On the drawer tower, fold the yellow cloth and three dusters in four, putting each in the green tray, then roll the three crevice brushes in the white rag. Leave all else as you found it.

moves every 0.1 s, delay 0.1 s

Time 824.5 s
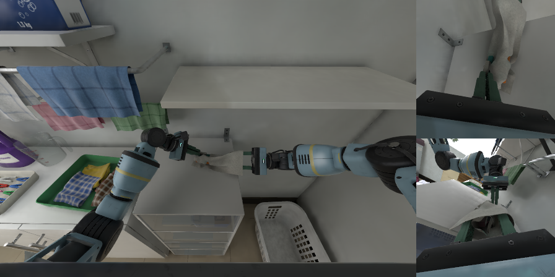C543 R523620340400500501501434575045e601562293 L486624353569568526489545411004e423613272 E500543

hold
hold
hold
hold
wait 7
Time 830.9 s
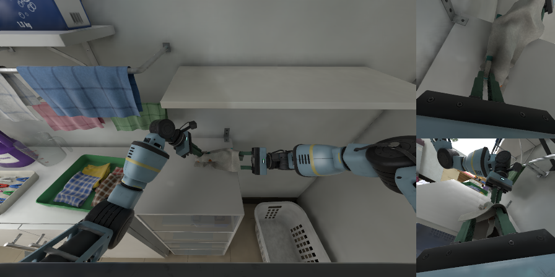C543 R523620340400500501501434575045e601562293 L487625354557580517517509402010e430609278 E500543

hold
hold
hold
hold
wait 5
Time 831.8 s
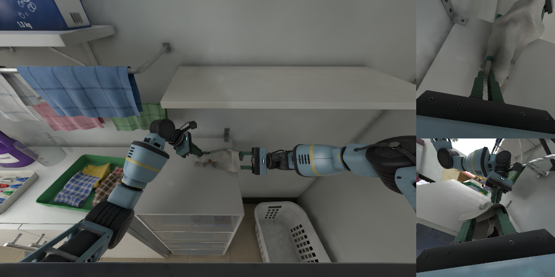C543 R523620340400500501501434575045e601562293 L487625354557580517516509402010e430608278 E500543

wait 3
L498499500
L496499500
L494499500500500499500
L494499499
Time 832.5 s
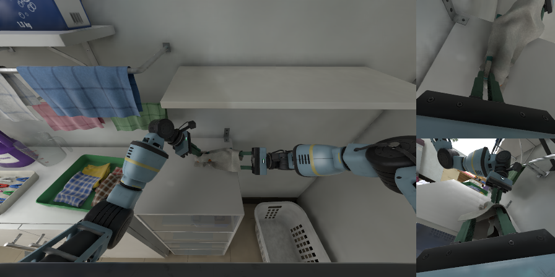C543 R523620340400500501501434575045e601562293 L486625354558580517517509402010e430608278 E500543

L494499500
L494499500
L494500500
L494500499
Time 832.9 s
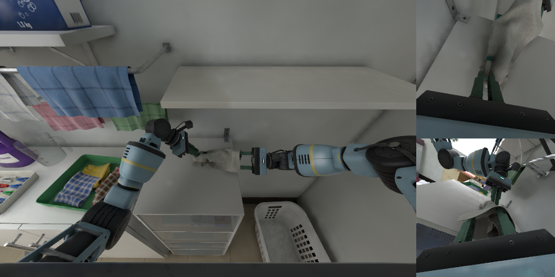C543 R523620340400500501501434575045e601562293 L484624354558580517517509402010e428609277 E500543

L494500499
L495500499
L495500499
L494500499
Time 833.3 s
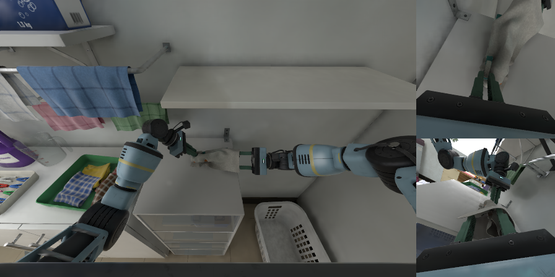C543 R523620340400500501501434575045e601562293 L481624353558580517517509402010e427609277 E500543

L494500498
L494500498
L495500498
L495500498
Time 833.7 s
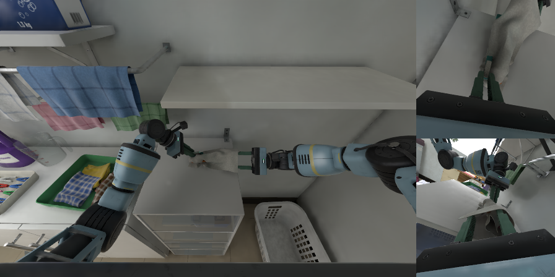C543 R523620340400500501501434575045e601562293 L479624352558580517516509402010e425610276 E500543

L494500498
L494500498
L495500498
hold
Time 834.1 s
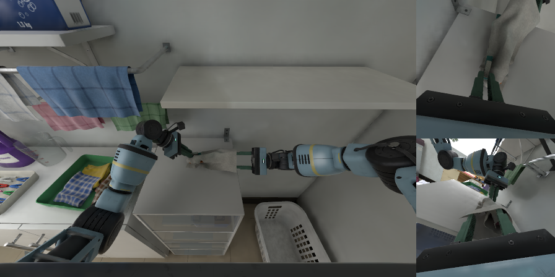C543 R523620340400500501501434575045e601562293 L476624351558580517517509402010e424610275 E500543

hold
hold
hold
hold
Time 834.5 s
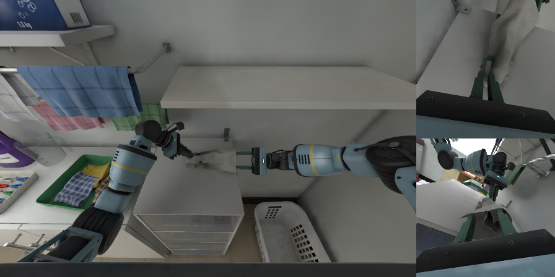C543 R523620340400500501501434575045e601562293 L476624351558580517517509402010e423610275 E500543

hold
hold
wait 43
R505500500
R510500500e500495501
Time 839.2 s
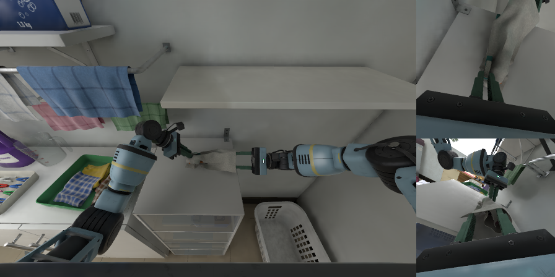C543 R523620340400500501501434575045e601562293 L476624351558580517517509402010e423610275 E500543

R515500500e500494501 L499500499
R517500500e503496499 L499500498
R517500499502500500500e506499496 L499500497
R515501499504500500500e508502495 L500500496500501500500
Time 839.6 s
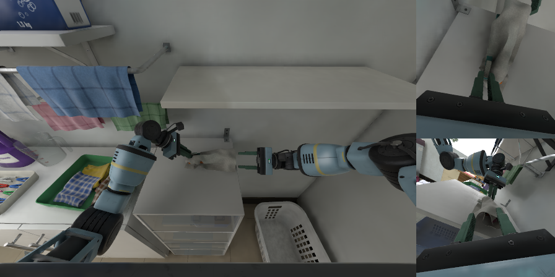C543 R530620340400500502501434575045e602560293 L476624351558580517517508402010e423611274 E500543

R513501498508500499500e512505492 L501499495500502500500
R511504495511499498500e513507490 L502501494499502500500
R510503494513499499500e514507489 L503500493499502500500
R508504492513499499500e514508489 L503501491498502500500
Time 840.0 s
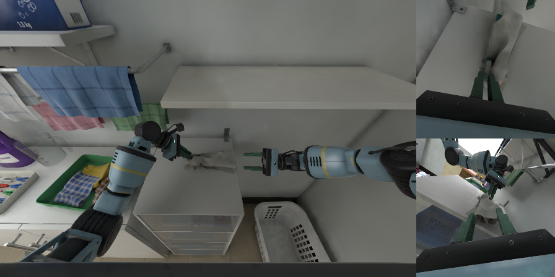C543 R535621339400501501499425566045e606562290 L476624349558580515514508401010e423611274 E500543

R507506490513500499500e514508488 L503501490498502500500
R507504491514500498500e512504489 L504498491499502500500
R506506490513499498500e508503492 L504500490499503500500
R504506491513499499500e506502494 L505501490499503500500
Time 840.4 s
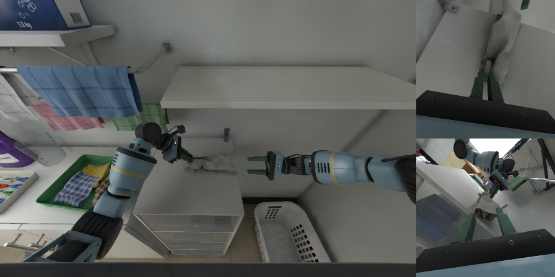C543 R538623335400503501498413549045e612565286 L478624345559580511511506401010e423612273 E500543

R503506491513500499500 L505500491499502500500
R503507490513500498500 L505501490498502500500
R504505491513500498500 L506500490498502500500
R503506491513499499500e509508489 L507500490498502500500
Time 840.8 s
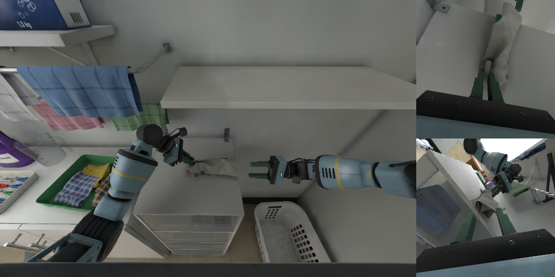C543 R540625331400505501496405531045e615565283 L480625340559580508508504400010e424613271 E500543

R502506490513499499500 L507500490498502500500
R502507490512500498500 L507501489498503500500
R502505491512500498500 L507500489
R501506491511500499500 L507501490499502500500
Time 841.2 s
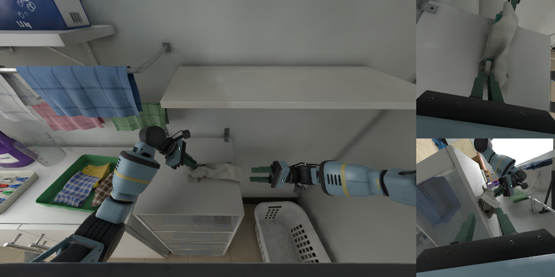C543 R541628327400506502494401513045e619568279 L483624336559581504505501400010e425614270 E500543

R501505493509500499500 L506501492
R501504495506500499500 L504500495499501500500
R500502497503500500500
R499501499501500500500
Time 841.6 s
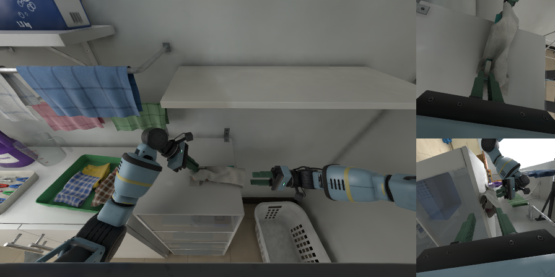C543 R541630324400507503493400501045e621569276 L485625333559581502503500400010e426615269 E500543

L500500500
hold
R500500500500500500515
R497499501
R492498502500500500517
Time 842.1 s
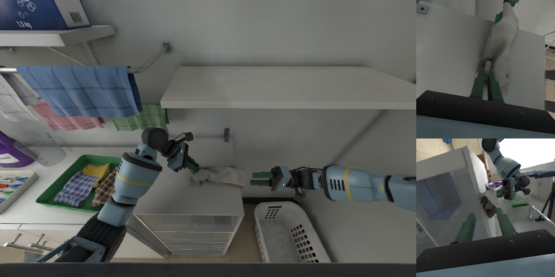C543 R541630324400507503493400500045e621569276 L485625333559581502503500400010e426615269 E500543

R486497503
R483497504
R482498503
R482500501500500500496
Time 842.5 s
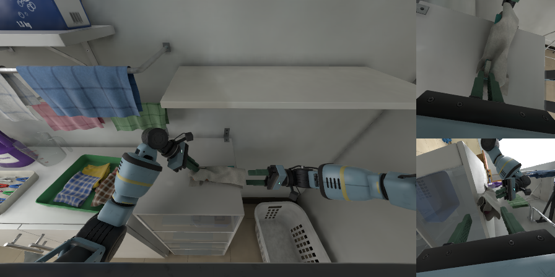C543 R536629325400507503493400500062e619569278 L485625333559581502503500400010e426615269 E500543

R485501500
R490501500
R495501500
R498500500
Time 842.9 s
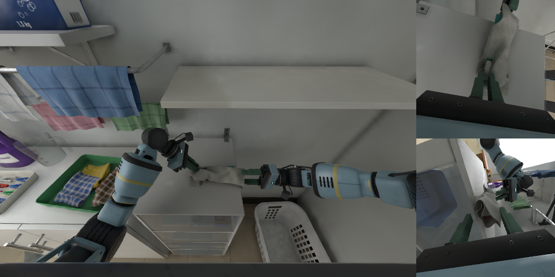C543 R529629325400507503493400500058e617570280 L485625333559581502503500400010e426615269 E500543

hold
R500500500500500500482
hold
hold
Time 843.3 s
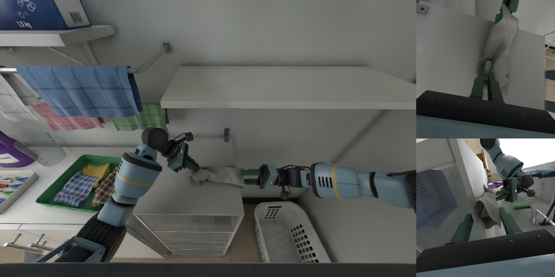C543 R529629325400507503493400500049e617571280 L485625333559581502503500400010e426615269 E500543

hold
R500500500500500500480
hold
hold
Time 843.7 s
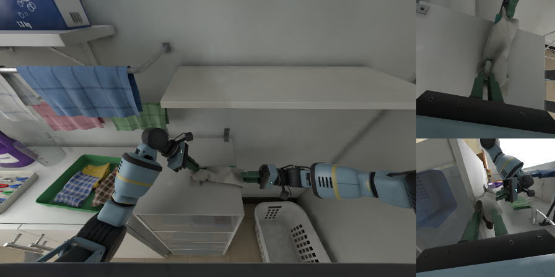C543 R529629325400507503493400500021e617571280 L485625333559581502503500400010e426615269 E500543

hold
hold
hold
hold
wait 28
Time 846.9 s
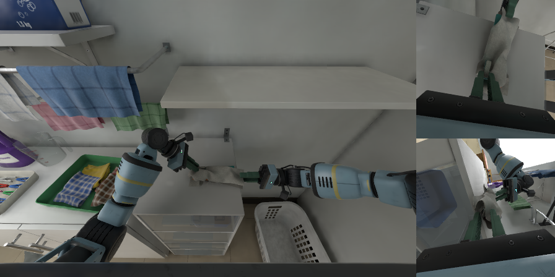C543 R529629325400507503493400500020e617571280 L485625333559581502503500400010e426615269 E500543

hold
hold
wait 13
R500500500500500500490
R500500500500500500490
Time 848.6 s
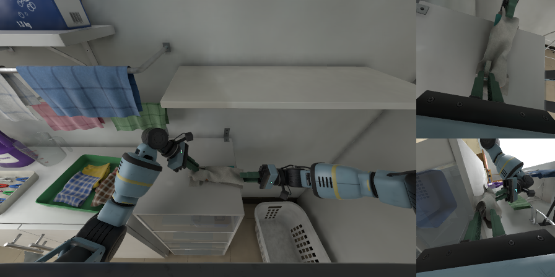C543 R529629325400507503493400500020e617571280 L485625333559581502503500400010e426615269 E500543

R500501500500500500490
R500501500500500500495
R500501500500500500495
R500501500
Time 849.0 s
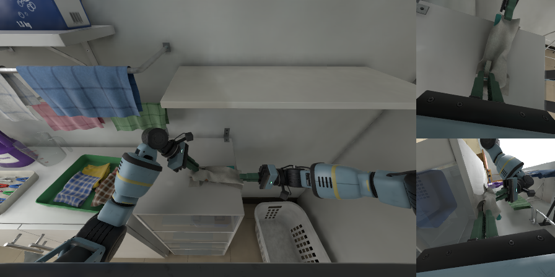C543 R529629325400507503493400500004e617571280 L485625333559581502503500400010e426615269 E500543

hold
hold
R500501500500500500490
hold
hold
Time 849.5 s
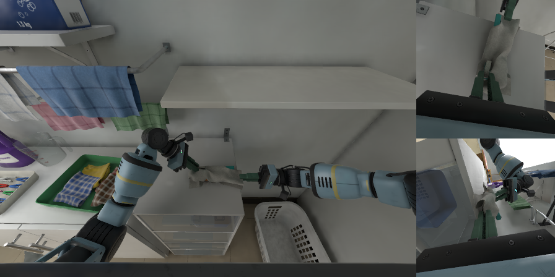C543 R529629325400507503493400500003e616571280 L485625333559581502503500400010e426615269 E500543

hold
hold
hold
hold
L498500500
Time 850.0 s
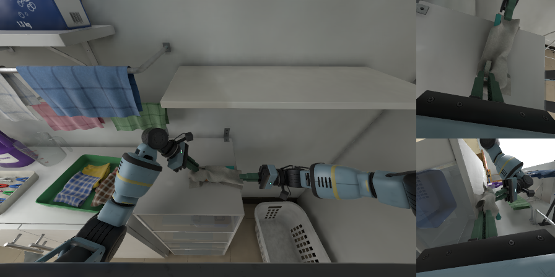C543 R529629325400507503493400500003e616571280 L485625333559581502503500400010e426615269 E500543

L496500500
L495500500
L494499500
L494499500
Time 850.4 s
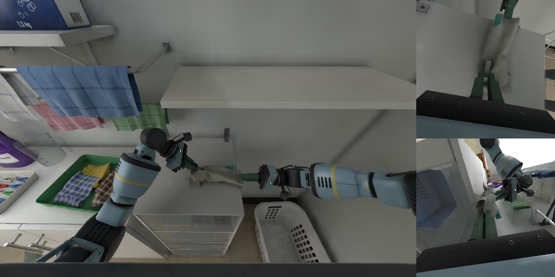C543 R529629325400507503493400500003e616571280 L484625333559581502503500400010e425615269 E500543

L494500500e492498500
L494500500e490498500
L493499500e491498500
L493499500e492498500
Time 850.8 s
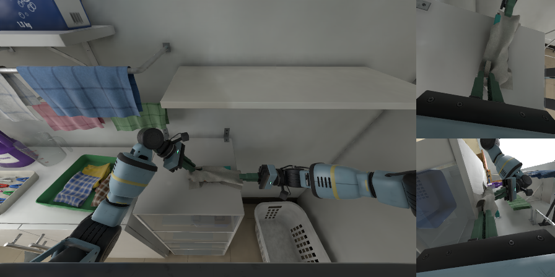C543 R528629325400506502494400500003e616571280 L481625333559581502503500400010e422615269 E500543

L494499500e492498500
L493500500e492498500
L493500500e492498500
L493499500e492498501
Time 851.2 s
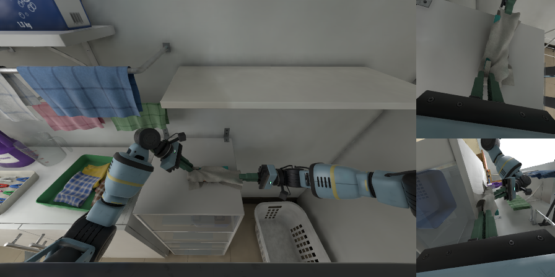C543 R528629325400506502494400500003e616571280 L479625332559581502503500400010e419614269 E500543

L493500500
L493500501
L493499501
R500500500500500500500 L502500500
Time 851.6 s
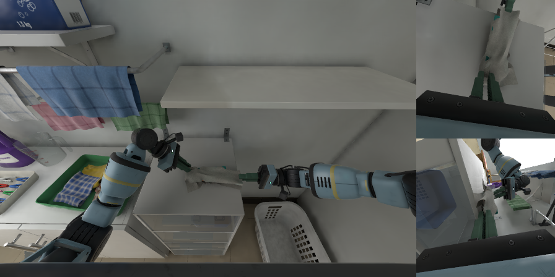C543 R528629325400506502494400500003e616571280 L477625332559581502502500400010e417614268 E500543

L503500500
hold
hold
hold
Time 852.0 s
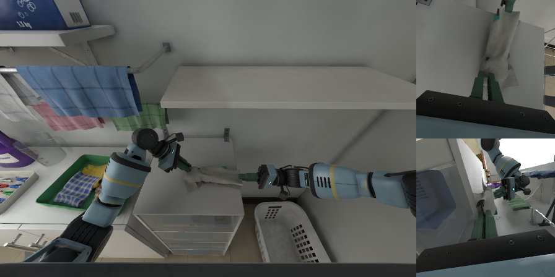C543 R528629325400506502494400500003e616571280 L477625332559581502503500400010e417614268 E500543

hold
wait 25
L500499501
L500499501500499500500
L499499501500497500500
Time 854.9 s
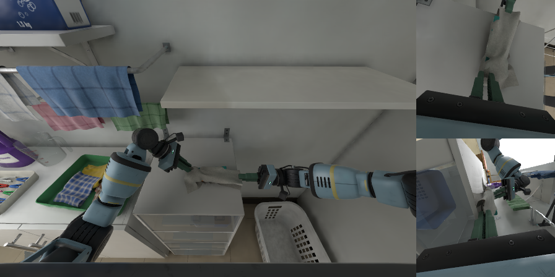C543 R528629325400506502494400500003e616571280 L478624332559581502503500400010e417614269 E500543

L499500500500496500500
L499500500500495500500
L499500501500494500500
L499500501500494500500
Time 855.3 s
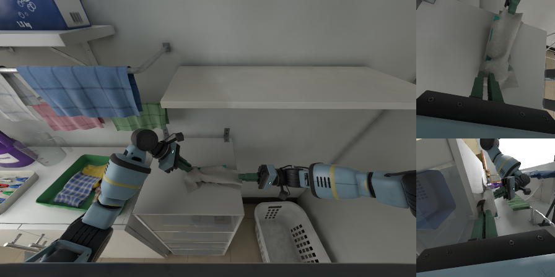C543 R528629325400506502494400500003e616571280 L477624332559581505509500400010e417615268 E500543

L500499501500494500500
L499499501500493500500
L499499501500493500500
L499499501500493499500
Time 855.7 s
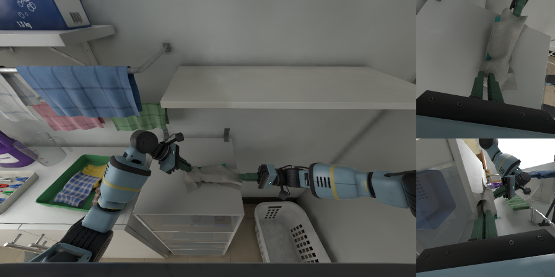C543 R528629325400506502494400500003e616571280 L478624332558581509517500401010e417616266 E500543

L499499502500493499500
L498500502500492500500
L498499502501492500500
L498499501501493500500
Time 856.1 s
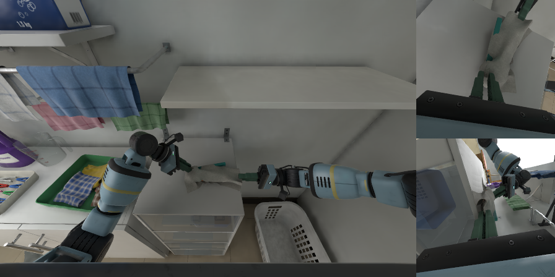C543 R528629325400506502494400500003e616571280 L477624332557581514525499403010e418617264 E500543

L499500501500493500500
L499500501500493500500
L499500501500493500500
L499500501500493500500
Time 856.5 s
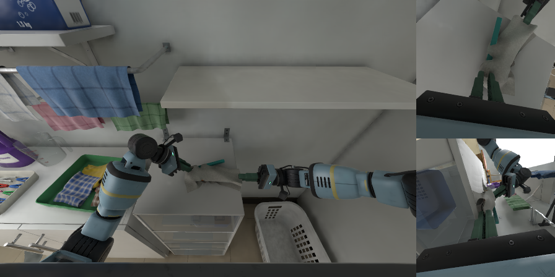C543 R528629325400506502494400500003e616571280 L477624332556581519534499406010e418618262 E500543

L499499501500493500500
L499500501500493501500
L499500501500493501500
L499500501501493500500
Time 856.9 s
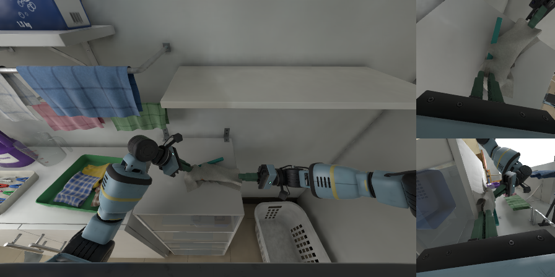C543 R528629325400506503494400500003e616571280 L477624332554581524542499409010e419620261 E500543

L499499501501493500500
L498499502500493500500
L498500502500493501500
L499500501500492501500
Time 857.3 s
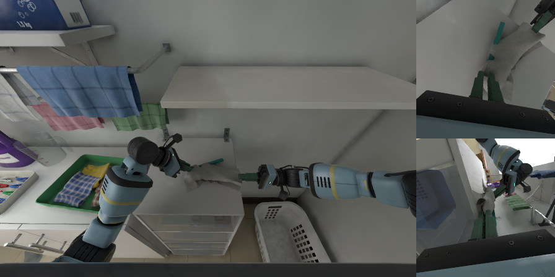C543 R528629325400506503494400500003e616571280 L477624333552581528549499413011e420621259 E500543

L500500500500493500500
L500500500500493500500
L500500500500494500495
L500500500500495500500
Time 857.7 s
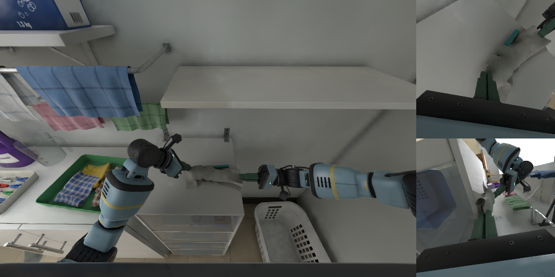C543 R528629325400506502494400500003e616571280 L477624333548581533558499418001e422622258 E500543

hold
hold
L499498500500502500500
L497496499501505499500
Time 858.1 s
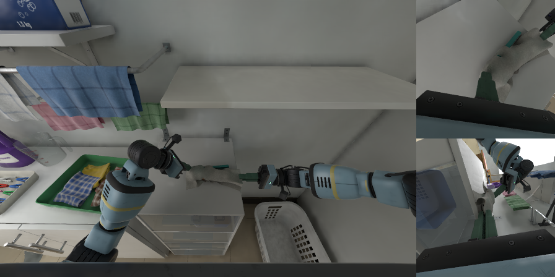C543 R528629325400506502494400500003e616571280 L477624333547581535560499420000e422622257 E500543

L495494499501507499500
L494494498501509499500
L493494499501510499500
L492496499501511498510
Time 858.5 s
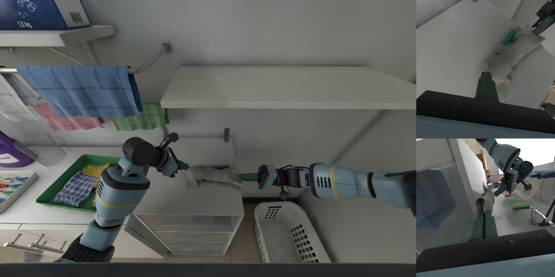C543 R528629325400506502494400500003e616571280 L475621332552580530551500414000e420621258 E500543

L492497499501511497509
L492499498501511497513
L492500498501511497500
L492500498501511497509
